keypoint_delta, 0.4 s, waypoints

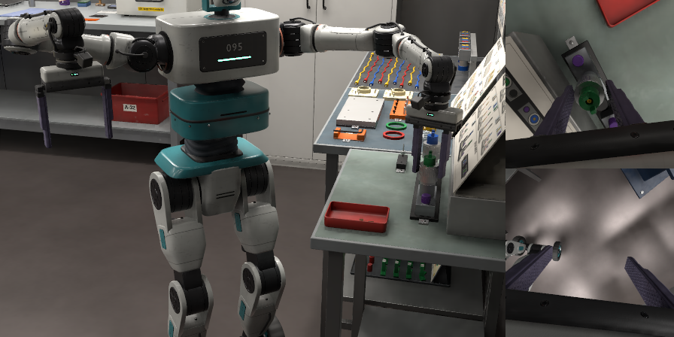R -401 525 1524, 0 100 0, -89 0 -45, 128. L 440 663 1651, 0 100 0, -82 0 58, 56. Base. Camera 771, 0 37 93, 100 1 0

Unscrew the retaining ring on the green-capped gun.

R500500500 L500500500560501533444501468 B500500500
